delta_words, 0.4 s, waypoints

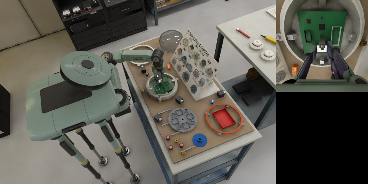R -18 1255 1022, 0 100 0, -94 0 -34, 29. Base. Camera 1312, -11 80 59, 99 14 0

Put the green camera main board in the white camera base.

R down 8 tipaway 0 close 9 B500500500
